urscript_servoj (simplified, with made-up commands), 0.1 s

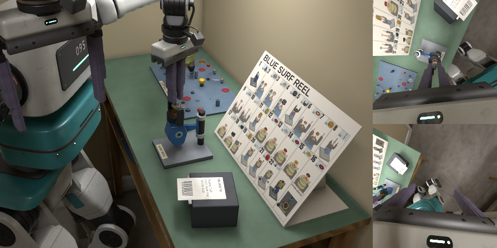R joints 163 62 -108 116 142 -115 100, 243 -278 405, 0 0 -100, -63 -78 0, 128. L joints 103 43 -85 125 106 -96 53, 335 144 196, 0 0 -100, -50 -86 0, 17. Torso joints 320. Base. Camera 552 -786 757, -16 81 -56, 98 20 1
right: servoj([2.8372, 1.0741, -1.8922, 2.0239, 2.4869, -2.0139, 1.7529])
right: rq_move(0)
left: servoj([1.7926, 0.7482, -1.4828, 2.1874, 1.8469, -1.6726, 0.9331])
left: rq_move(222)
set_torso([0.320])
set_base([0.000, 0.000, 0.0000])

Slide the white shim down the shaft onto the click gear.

left: servoj([1.7801, 0.7505, -1.4906, 2.1943, 1.8303, -1.6633, 0.9351])
left: rq_move(255)
set_base([0.000, 0.000, 0.0002])
